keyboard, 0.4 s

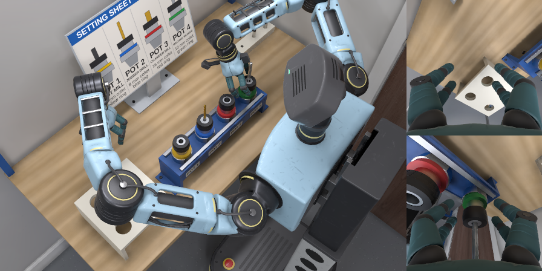R 124 1127 877, 36 93 -2, 5 0 100, 67, tips 18 -42 131, 19 41 131, -19 41 131, -19 -41 131. L -272 1098 668, 0 100 0, 100 0 -7, 70, tips 19 43 131, 19 -43 131, -19 -43 131, -19 43 131. Base. Camera 1301, 0 86 52, 100 0 0

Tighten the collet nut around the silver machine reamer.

R> s2 q3 L> x1
